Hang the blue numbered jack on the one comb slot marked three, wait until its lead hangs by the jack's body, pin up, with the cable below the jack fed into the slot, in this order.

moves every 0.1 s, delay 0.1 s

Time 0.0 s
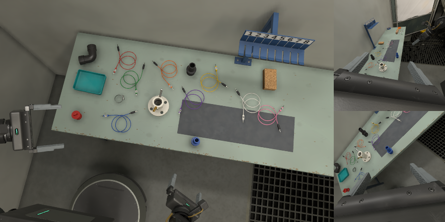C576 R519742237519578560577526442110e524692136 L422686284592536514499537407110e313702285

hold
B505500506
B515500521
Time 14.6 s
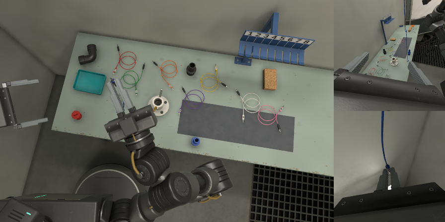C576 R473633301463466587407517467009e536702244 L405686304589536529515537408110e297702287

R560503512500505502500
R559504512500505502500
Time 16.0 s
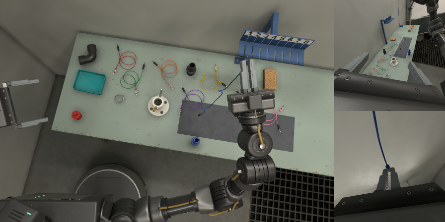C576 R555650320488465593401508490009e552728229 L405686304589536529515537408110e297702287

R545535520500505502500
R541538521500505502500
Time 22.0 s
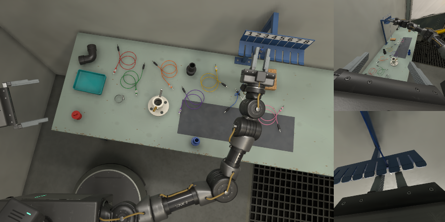C576 R588705357517472595402500518029e552745236 L405686304589536529515537408110e297702287

R498498493500500500503
R498497486500500500509
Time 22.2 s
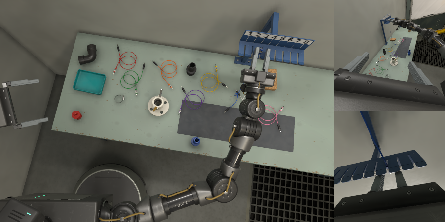C576 R588705357517472595402500518029e552745236 L405686304589536529515537408110e297702287

R496496476
R495494467500500500520
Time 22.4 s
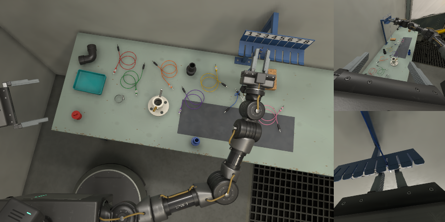C576 R587704355517472595402500518029e553745233 L405686305589536529515537408110e297702287

R493493460
R493492458500500500509
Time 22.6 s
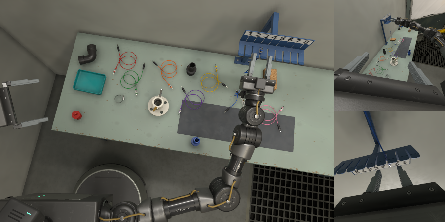C576 R586703348517472595402500518052e554745226 L405686305589536529515537408110e297702287

R494494464
R495496474
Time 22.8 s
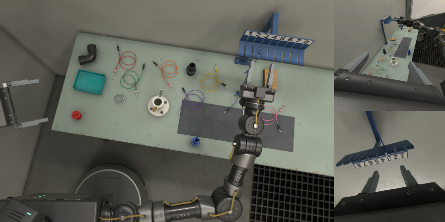C576 R585702339518472594402499518061e556744217 L405686304589536529515537408110e297702287

R497498488
R499499496
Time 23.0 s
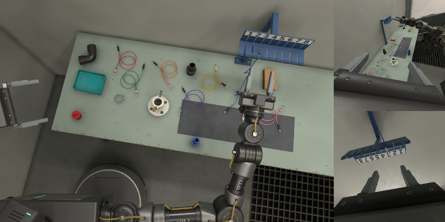C576 R583701333518472594402499518061e556744211 L405686304589536529515537408110e297702287

hold
hold
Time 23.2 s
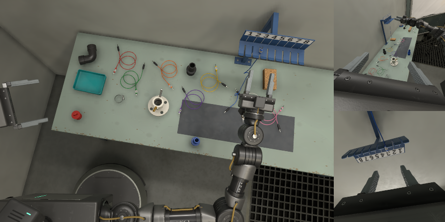C576 R583701332517472595402499518061e556744210 L405686304589536529515537408110e297702287

hold
hold
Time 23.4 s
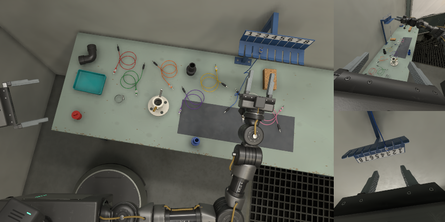C576 R583701332517472595402500518061e556744210 L405686304589536529515537408110e297702287

hold
hold
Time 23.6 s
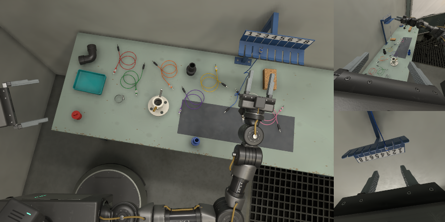C576 R583701332517472595402500518061e556744210 L405686304589536529515537408110e297702287

hold
hold
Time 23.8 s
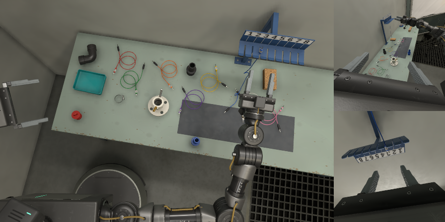C576 R583701332517472595402500518061e556744210 L405686304589536529515537408110e297702287

hold
hold
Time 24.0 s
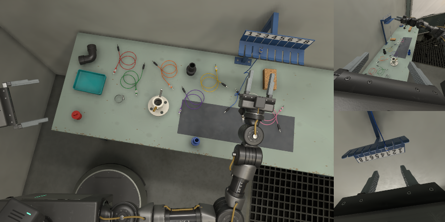C576 R583701332517472595402500518061e556744210 L405686304589536529515537408110e297702287

hold
hold
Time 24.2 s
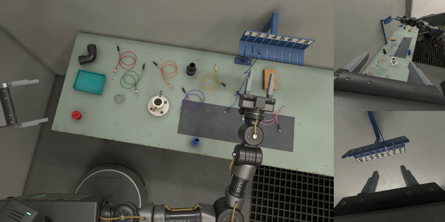C576 R583701332517472595402500518061e556744210 L405686304589536529515537408110e297702287

hold
hold
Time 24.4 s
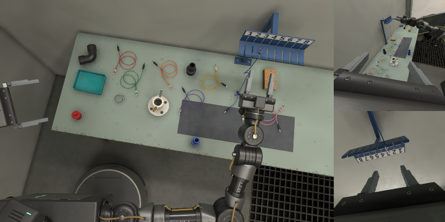C576 R583701332517472595402500518061e556744210 L405686304589536529515537408110e297702287

hold
hold
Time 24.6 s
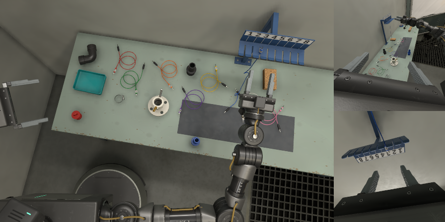C576 R583701332517472595402500518061e556744210 L405686304589536529515537408110e297702287

hold
hold
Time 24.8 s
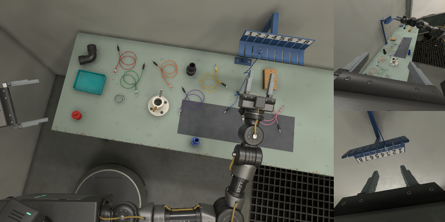C576 R583701332517472595402500518061e556744210 L405686304589536529515537408110e297702287

hold
hold
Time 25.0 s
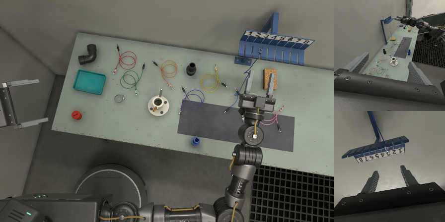C576 R583701332517472595402500518061e556744210 L405686304589536529515537408110e297702287

hold
hold
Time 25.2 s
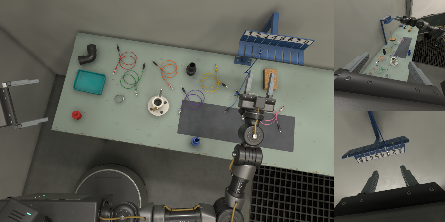C576 R583701332517472595402500518061e556744210 L405686304589536529515537408110e297702287

hold
hold
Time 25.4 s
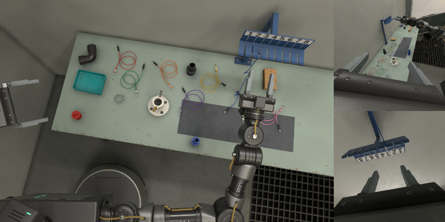C576 R583701332517472595402500518061e556744210 L405686304589536529515537408110e297702287

hold
hold
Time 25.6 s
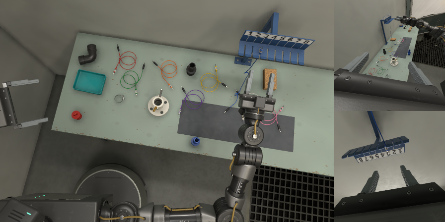C576 R583701332517472595402500518061e556744210 L405686304589536529515537408110e297702287

hold
hold
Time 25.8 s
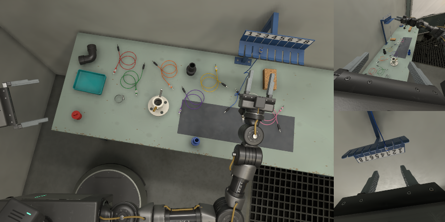C576 R583701332517472595402500518061e556744210 L405686304589536529515537408110e297702287

hold
hold
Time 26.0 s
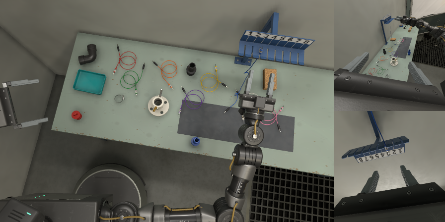C576 R583701332517472595402500518061e556744210 L405686304589536529515537408110e297702287

hold
hold
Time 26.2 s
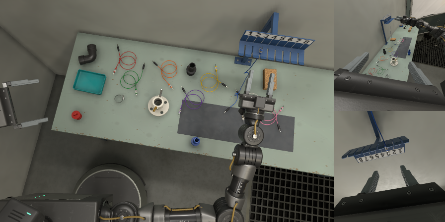C576 R583701332517472595402500518061e556744210 L405686304589536529515537408110e297702287

done
